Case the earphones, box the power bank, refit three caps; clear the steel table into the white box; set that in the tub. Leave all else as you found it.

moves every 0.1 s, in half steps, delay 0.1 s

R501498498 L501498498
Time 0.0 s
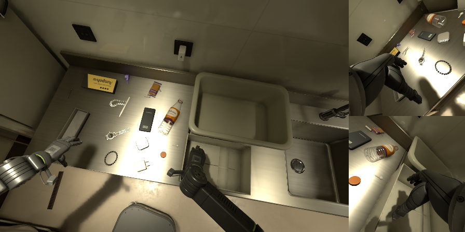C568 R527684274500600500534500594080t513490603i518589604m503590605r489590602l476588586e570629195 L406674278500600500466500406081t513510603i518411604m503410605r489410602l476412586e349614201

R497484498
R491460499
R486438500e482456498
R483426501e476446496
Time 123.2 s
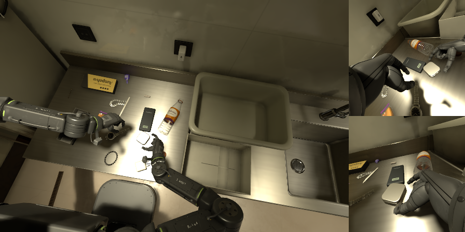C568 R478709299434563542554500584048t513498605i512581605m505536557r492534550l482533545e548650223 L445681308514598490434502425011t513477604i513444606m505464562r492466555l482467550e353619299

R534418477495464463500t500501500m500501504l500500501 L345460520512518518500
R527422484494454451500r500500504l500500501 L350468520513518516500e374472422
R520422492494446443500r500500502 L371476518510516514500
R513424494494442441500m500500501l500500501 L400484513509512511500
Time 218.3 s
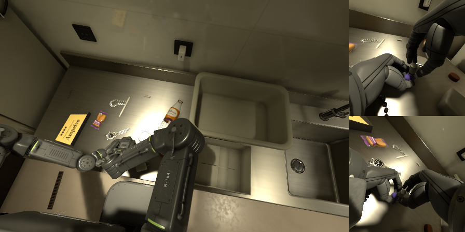C568 R455701290503600504506496600023t513521604i520557605m505557606r491534551l482533546e514617279 L454712291581559495494500400015t513476605i520449606m505449605r491464547l482465543e358644282

R501502498496472502500l501499502
R501504498493442503500r500500502
R501504498491412503500r500500502l500500501e565472478
R501502498493392503500
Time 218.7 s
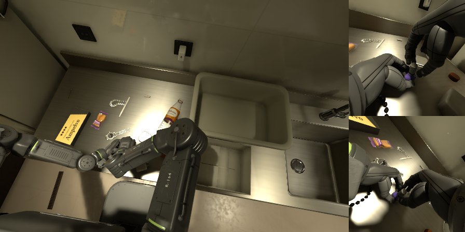C568 R455702290502600503493497600022t513522604i520557605m505557606r492534553l483532548e516615278 L454712291581559495494500400015t513476605i520449606m505449605r491464547l482465543e358644282

R501500498496382502500l500500501
R502498497499378502500r500500501l500501501
R502496497499376502500
R502496497499376502500
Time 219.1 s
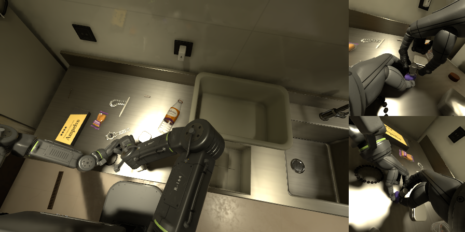C568 R454702290501600500430500572022t513522604i520557605m505557606r492534555l482532549e526606275 L454712291581559495494500400015t513476605i520449606m505449605r491464547l482465543e358644282

R502496497500376500500
R504496498500376500500
R504496498500376500500e447482518
R502498497500376500500e456506516
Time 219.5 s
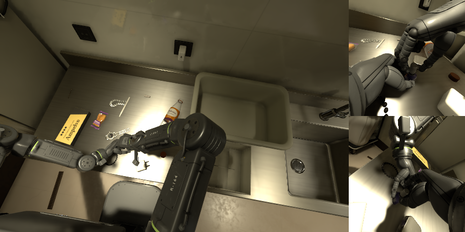C568 R454702290500600501402500520022t513522604i520557605m505557606r492534555l482533550e521600276 L454712291581559495494500400015t513476605i520449606m505449605r491464547l482465543e358644282

R504500498498376499500e467534514
R505500496499378497500e475556512
R508500498499382497500e480570508 Le500500500
R508500498499414497500
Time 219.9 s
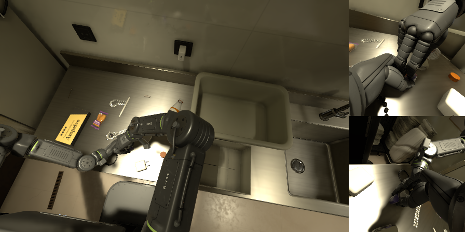C568 R454702290499600500412499452022t513522604i520557605m505557606r492534555l482533550e516603279 L454712291581559495494500400015t513476605i520449606m505449605r491464547l482465543e358644282

R507500500499450497500
hold
hold
hold
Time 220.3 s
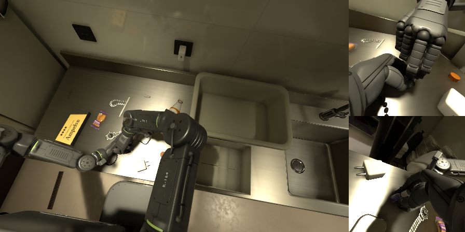C568 R455702290500600500436500423022t513522604i520557605m505557606r492534555l482533550e513609279 L454712291581559495494500400015t513476605i520449606m505449605r491464547l482465543e358644282

hold
Rt500502500i500498500m500497500 Lt501487497
Rt500505500i500495500m500494500 Lt501483495i498509497m500506497
hold
Rt500504500i500495500m500494499
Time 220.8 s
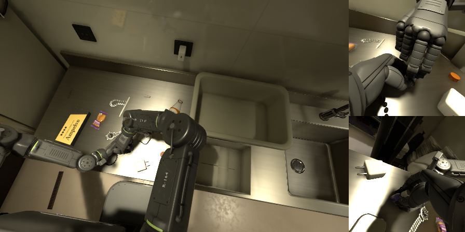C568 R455702290500600500436500423016t513525604i520554605m505553606r492534555l482533550e513609279 L454712291581559495494500400014t513476605i520449606m505449605r491464547l482465543e358644282

Rt500504500i500495500m500498499
Rt500504500i500495500
Rt500499500i500495500
Ri500494500
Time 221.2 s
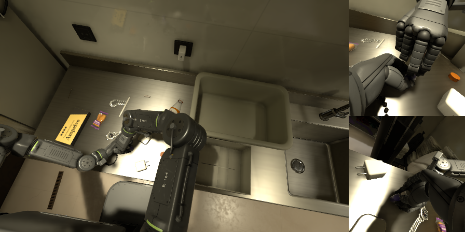C568 R455702290500600500436500423010t513528605i520549605m505552605r492534555l482533550e513609279 L454712291581559495494500400014t513476605i520449606m505449605r491464547l482465543e358644282

Ri500494500m500499500
Rt500506499i499498499m500497499
Rt501512497i498497498m500495498r500500498l500500499
Rt501514496i498496497m499494497l501500498
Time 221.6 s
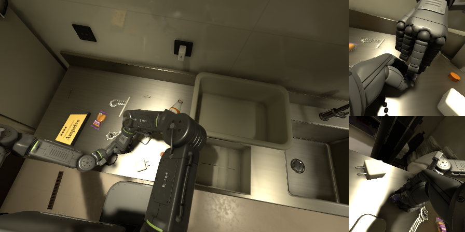C568 R455702290500600500436500423008t513527604i521544606m505552605r492534555l482533550e513609279 L454712291581559495494500400014t513476605i520449606m505449605r491464547l482465543e358644282

Rt501510497i499499498r500500498
Rt500510497i500498498m499491497r500500498l501501498
R501498498500504500500r500500498l501500498e506510499
R499500497500532500500i500499500m500490496r500500498l500500498e534510489
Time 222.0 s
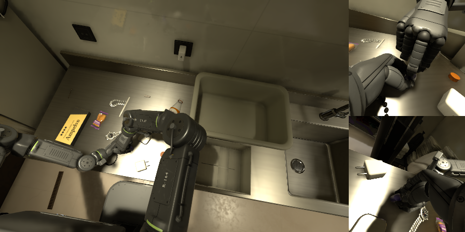C568 R455702290500600500436500423002t513532604i519541604m505552605r492534553l483533548e513609279 L454712291581559495494500400014t513476604i520449606m505449605r491464547l482465543e358644282

R499500497500568500500
R499500497502596501500t499509497m500489495r500500498l500500498
R501500498502610501500r500500498
R500498500502614501500t499511496r500500498l500501498
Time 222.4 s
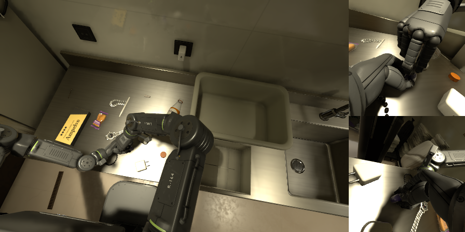C568 R455702290501600500413501450002t513532604i519540604m505552606r492534550l482533545e521607277 L454712291581559495494500400014t513475604i520449606m505448605r491464547l482465543e358644281

R500498500499614502500t499512496m500488495r500501498
R497496501501610503500
R499498502501606503500l500501499e483464503
R502498501502604501500t498512495m499488494r500501499e492484502
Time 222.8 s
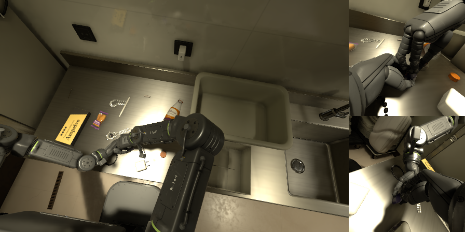C568 R454702290500600500401500511002t513532604i519540604m506552606r492535548l482534544e520599277 L454712291581559495494500400014t513475604i520448606m505448605r491464547l482465543e358644281

R506500502501608498500e508512498
R507500500501612496500e529548493
R507500500499614497500e544590484 Lt500485496i498512496
R508500498499616497500t499513495i501501500e550622475
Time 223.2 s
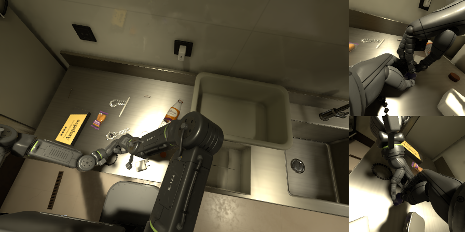C568 R453702291499600500424499565002t513531604i519540604m506551606r492536547l482535543e524605276 L454712291581559495494500400014t514475604i520448606m505448605r491464547l482465543e358644282

R509500497499616497500
R509500497499596497500
R507500497499562497500i499497499m499489495
hold
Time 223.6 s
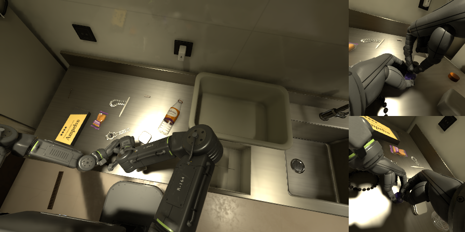C568 R454702291499600500469500595002t513531604i520541604m506551605r492536547l482535543e526619274 L454712291581559495494500400014t514475605i520448606m505448605r491464547l482465543e358644282

hold
hold
hold
hold
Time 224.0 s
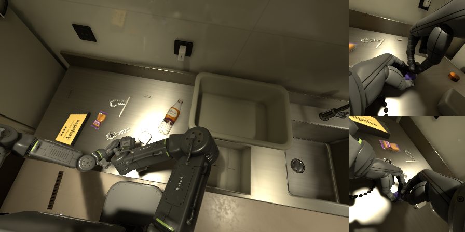C568 R455702291500600500482500598001t512531604i519539603m506551605r492536547l482535543e525622274 L454712291581559495494500400014t513475605i520448606m505448605r491464547l482465543e358644282

Rt500507498i500499500m499494498
Rt500501500i500501500m500499500
Rt500499500m500501500
Rt500499500i500502500m500502500 Lt499485495i499511496m499506498
Rt500498499i500503500m500502499
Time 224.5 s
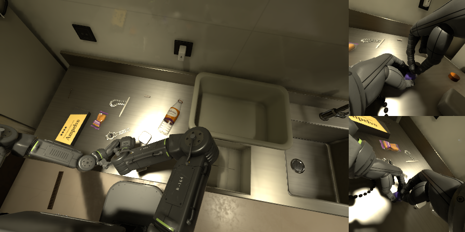C568 R455702291500600500481500598004t512529605i519539603m506553606r492536547l482535543e525622274 L454712291581559495494500400014t513475605i520448606m505449604r491464547l482465543e358644282

Rt500498499i500504500m500503499
Rt500493500i502515501m500506500r500500501l500500502
Ri502518501m500503500r500498505l500499503
Ri501518501l500498505
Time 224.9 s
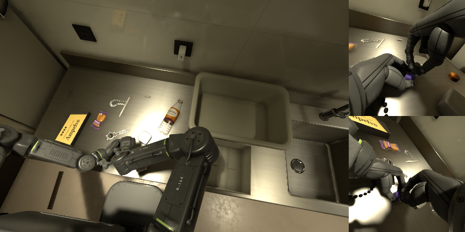C568 R455702291500600500481500598012t512526604i519545603m506556605r492536548l482535543e525622274 L454712291581559495494500400014t512475605i521449606m505448605r491464547l482465543e358644282

Rt501499500i500507501r500499503
R501498498i499499501m499499500r500500502l500500503
R506498499r500500502l501500501 Lt503484495i498509497
R507498500500482500500l501500501
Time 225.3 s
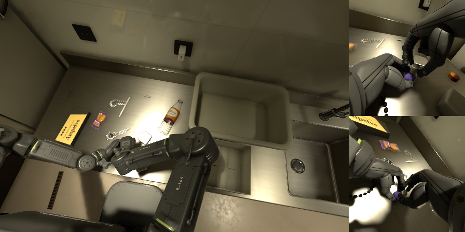C568 R455702291500600500481500598023t512522604i520559605m505557605r492534553l482533548e526622274 L454712291581559495494500400014t511476605i521450606m505448605r491464547l482465543e358644282

R506500499500450500500r500500502l500500501
R503500499500420500500i500499500l500500501e547472480
R502500497500402500500l500500501e545468479
R502498497502394501500
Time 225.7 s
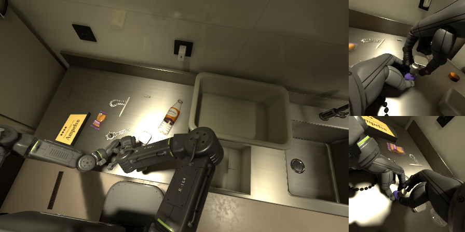C568 R455702291501600499455501589022t513522604i520557605m505557605r492534555l482533549e531618271 L454712291581559495494500400014t512476605i521449606m505448605r491464547l482465543e358644282

R502498497501390503500
R499496497501390503500
R499496497499390502500
R501496498500408500500
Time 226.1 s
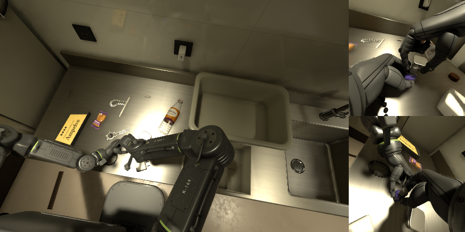C568 R455702290500600500412500548022t513522604i520556605m505557605r492534555l482533550e529606273 L454712291581559495494500400014t512476605i521449606m505448605r491464547l482465543e358644282

R503496499500440500500
hold
hold
hold
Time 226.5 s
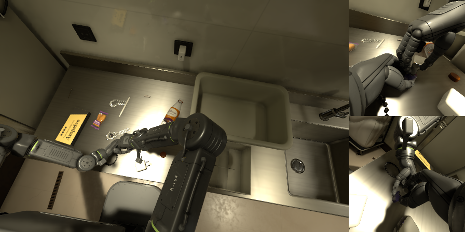C568 R455702291500600500401500517022t513522604i520556605m505557605r492534555l482533550e522600276 L454712291581559495494500400014t512476605i521449606m505448605r491464547l482465543e358644282

Lt504484495i497510497
hold
R497500498502500497500t500504500i500495500m500495500 Lt504480494i497512496m500508497
R491502496507500493500 Lt503479493i498513495
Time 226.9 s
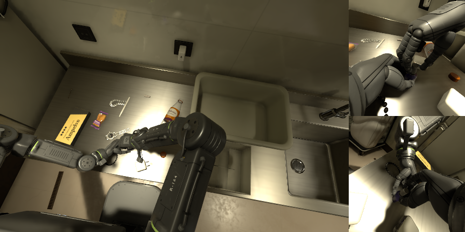C568 R456702291500600500401500516022t513522604i520556605m505557605r492534555l482533550e522600276 L454712291581559495494500400014t513476605i520449606m505448605r491464547l482465543e358644282

R489502495508500491500i500495500m500495500
R491502496507500493500t500503500i500495500m500495500
R495500497t500503500i500495500m500495500
Rt500503500i500495500m500495500
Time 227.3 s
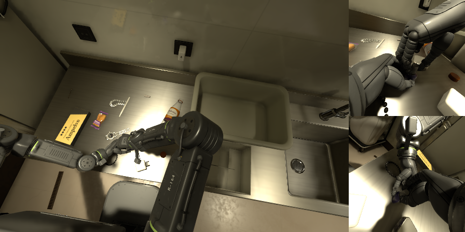C568 R454702290504600504401504517011t513526604i520550606m505550605r492534555l482533550e520599277 L454712291581559495494500400014t513475605i521449606m505449605r491464547l482465543e358644282

Rt500499500i500497500m500495500
Rt500503499i500498499m500498499
Rt501512497i499495498m500496498r500500499l500500499
Rt502519494i498493497m500494496r500500497l500500498
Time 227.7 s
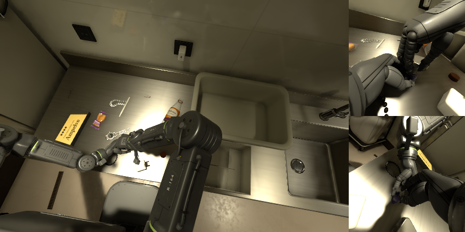C568 R454702290505600504401504516009t513525605i520547606m505547606r492534555l482533550e520599277 L454712291581559495494500400014t513476605i521450606m505449605r491464547l482465543e358644282

Rt502515495m500495497l501500498
Ri498492497m500494497l501500498
Rr500500498l501501498
R501498498500512500500r500500498l500500498
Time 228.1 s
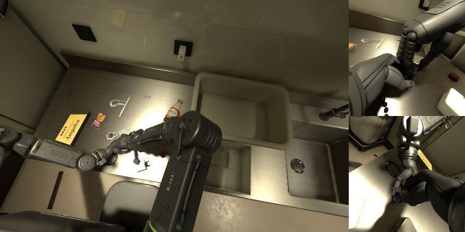C568 R454702290505600504401504516007t513528604i520548606m505547605r492534552l483533548e520599277 L454712291581559495494500400014t513476605i521450606m505449605r491464547l482465543e358644282

R501498498502536501500
R501498498503558502500i499492497r500500498l500500498
R501498498505572503500
R503500499505576503500t503515495m499493496r500500498l500501498e551580474
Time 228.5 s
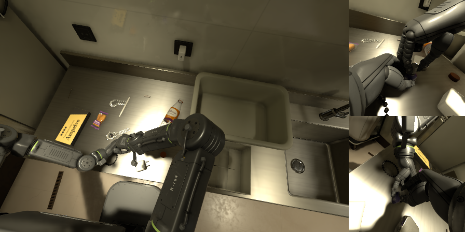C568 R454702290505600504405504531007t512528604i520547605m505547605r492534550l482533546e524603275 L454712291581559495494500400014t512475605i521450606m505448605r491464547l482465543e358644282

R503500499505578503500t503516495m499492496r499501498
R503498499505578503500t504517494i498492497m499491495
R501498498505578503500t505519493i497491496m500490495l500501499
R503498499505566503500r500501499e498554492
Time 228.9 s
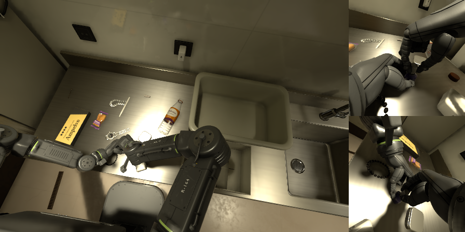C568 R454703290505600504426501568006t510529604i521546605m505548605r492534548l482534544e531616272 L454712291581559495494500400014t512475605i521449606m505448605r491464547l482465543e358644282

R503498499503542502500
Rt508519493i498491497m498489495r500501499
hold
hold
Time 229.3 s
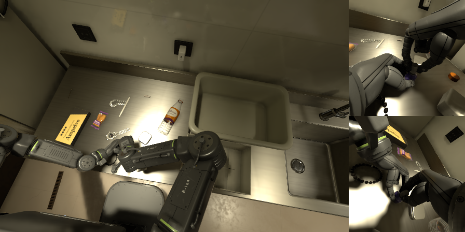C568 R454702291505600504449499586005t509529604i520546605m505547605r492535547l482535543e531623270 L454712291581559495493500400014t512475605i521449606m505448605r491464547l482465543e358644282

R499500497t510518493i498490496m500491495r500501500
Lt505480493
R499500497500514500500t510521491i497487494m501491495
R501500498502536501500t509522491
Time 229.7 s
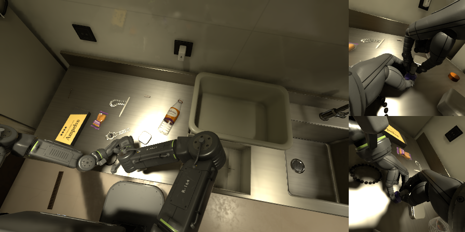C568 R454702291505600504449499586004t510529604i521547606m504546605r492536547l482535543e531623270 L454712291581559495493500400014t512475605i521449606m505448605r491464547l482465543e358644282

R501500498503556502500i496486494m500490495
R501500498505568503500e470550502
R499500497503560502500t510522491
R499500497502540501500m499489494
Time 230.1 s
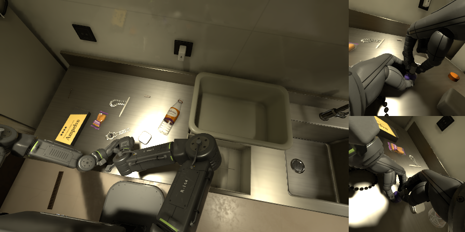C568 R454702291505600504475497597004t510530604i522546605m505546605r492536547l482535543e527630270 L454712291581559495493500400014t512475605i521449606m505448605r491464547l482465543e358644282

hold
hold
Rt512521491 Lt506480493i496514494m500509495
hold
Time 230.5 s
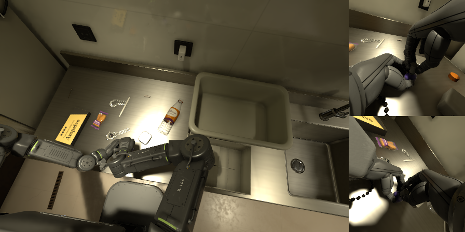C568 R454703291505600504488496599003t509530604i522546606m504547605r492536547l482535543e526632271 L454712291581559495493500400014t512475605i521449606m505448606r491464547l482465543e358644282

hold
Rt505511496i497493497m500494497
R501498498t499500500i500501500m500499500 Lt505480493i499514495m499508497
Rt499499500m500501500
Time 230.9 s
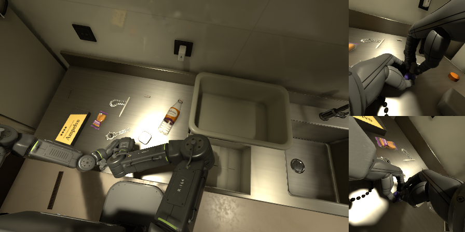C568 R454703291505600504488496599004t512530604i521546605m504547605r492536547l482535543e526632271 L454712291581559495493500400014t513475605i519449606m505448605r491464547l482465543e358644282

Rt500499500i500502500m500501500
Rt501499500i500502500m500502500
Rt501498500i500503500m500503500
Rt501493500i500509499m501508499r500499503l500500501
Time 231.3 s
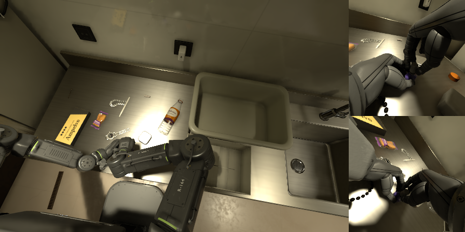C568 R454702291505600504488497599009t510528604i522549606m503549606r492536547l482535543e526632271 L454712291581559495494500400014t514475605i521449606m505449605r491464547l482465543e358644282

Rt501494500i499507499m501506499l500498505
Rt501497500i499505500m501504500r500498506l500499503 Lt501480493
Rt501500500r500500503
Ri499500500m501500500r500501503l501499502
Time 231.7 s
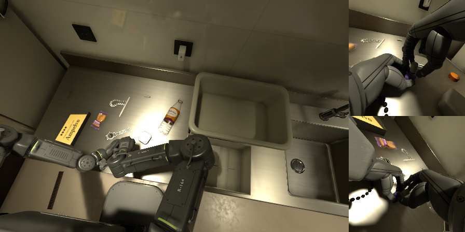C568 R454702291505600504488497599022t512522604i521557605m505556605r492534551l482534546e526632271 L454712291581559495494500400014t514475605i521449606m505449605r491464547l482465543e358644282

Rr500500502l501499503
Re493488507
R499500497e482466519
Rr500499501l500500501e467444531
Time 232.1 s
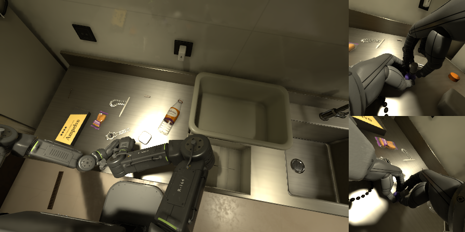C568 R454702291505600504488497599021t512523604i520556605m505556605r492535554l482533549e525630272 L454712291581559495494500400014t514475605i521449606m505449605r491464547l482465543e358644282

R498498499500498500500e460428536
R500498500498466499500e481418526
R500498500497424498500r500500501
R501498498494388494500
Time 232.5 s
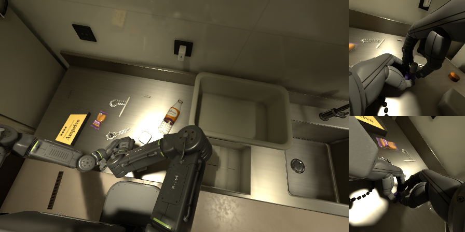C568 R454703291505600504479497598021t512523604i520556605m505556605r492534555l482533550e521618276 L453712291581559495494500400014t514475605i521449606m505449605r491464547l482465543e358644282

R502498497494370494500
R503498495494362494500e504410501
R502496494493362496500
R503496495493386496500
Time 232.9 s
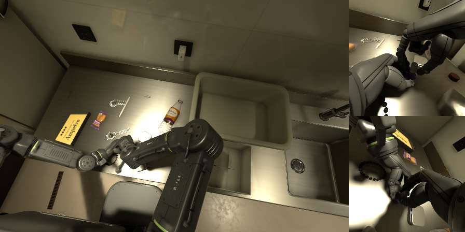C568 R454703291505600505427500569020t512523604i520556605m505555605r492534556l482533550e524608276 L454712291581559495494500400014t514475605i521449606m505449605r491464547l482465543e358644281

R502496497495420497500m500502501
R504496498497448498500
R501498498497464498500
R501498498498470499500
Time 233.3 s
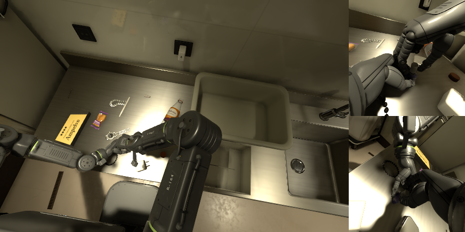C568 R454703290505600505403504523021t512523604i520556605m505556605r492534556l482533550e519599277 L454712291581559495494500400014t514475605i521449606m505449605r491464547l482465543e358644282

R498498499499472502500
R499498497498472499500
R501500498498472499500e493506503
R502500497499472497500 Lt501480493i496514494m501507497
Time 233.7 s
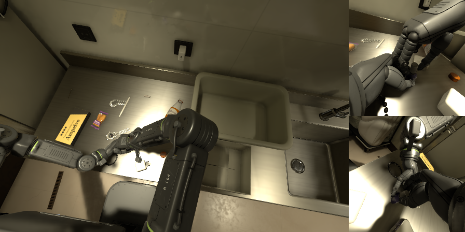C568 R454702290504600505400504505021t512523604i520556605m505557606r492534556l482533550e516597278 L454712291581559495494500400014t514475605i521449606m505449605r491464547l482465543e358644282

R504500498499470497500
R502500497498444496500e516532498
R501500498496414495500
R503500499496418495500 Li499513495m499506497
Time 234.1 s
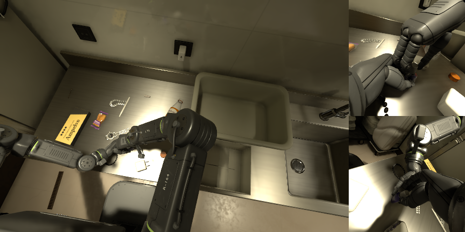C568 R453702290504600504402505481021t512523604i520556605m505557606r492534556l482533550e517601278 L454712291581559495494500400014t513476605i519450605m506449605r491464547l482465543e358644282

R504500501498446496500
hold
Rm500499499
hold
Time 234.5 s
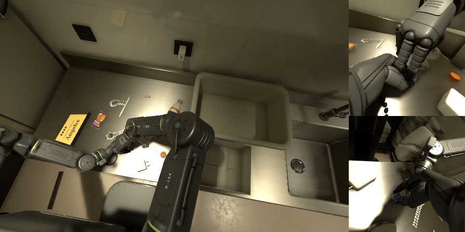C568 R454703290505600504412506453021t512523604i520556605m505557606r492534556l482533550e517604278 L454712291581559495494500400014t512476605i520450605m506449605r491464547l482465543e358644282

hold
R499498497501500496500t501501500m500499500e500502500
R497498498500500493500t501504500i500496500m500496500e491502503
Re488500504
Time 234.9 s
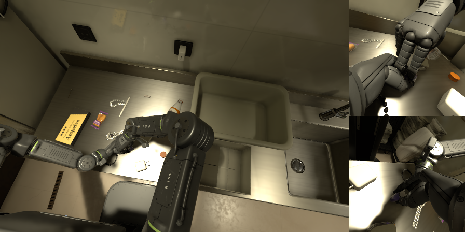C568 R454703290506600504412507452020t512523604i520556605m505555605r492534556l482533550e516604278 L454712291581559495494500400014t512476605i521450605m506449605r491464547l482465543e358644282

Rt500504500m500496500
Rt500503500i500496500m500496500
R499498497t500503500m500496500 Lt504479493m499508497
Rt500498500i500496500m500496500
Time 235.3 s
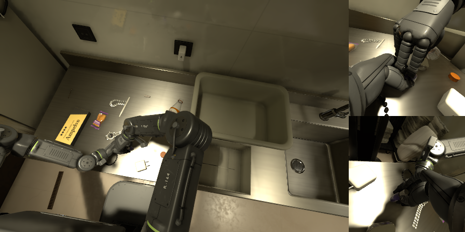C568 R454702290508600504412509452011t513527604i520551605m505550605r492534556l482533550e515604279 L454712291581559495494500400014t512476605i521450605m506449605r491464547l482465543e358644282

Ri500496500m500496500
Ri500496500m500496500
Ri500495500m500495500
Rt500501500m500501500
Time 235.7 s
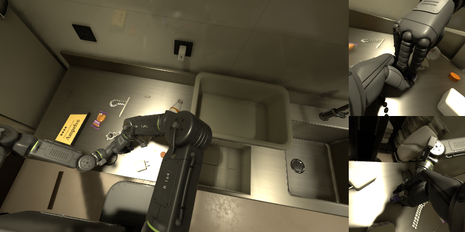C568 R453702290508600504412509452010t513524604i520547605m505546605r492534556l482533550e515604279 L454712291581559495494500400014t512476605i521450605m505449605r491464547l482465543e358644282

Rt501510498i499497499m500498499r500500499
Rt502519494i498495497m499494496r500500497l500500498e506508499
Rt502517494i498494497l501500498e523526494
R499500497t501516495i498491496m500492496e539548488 Le500498500
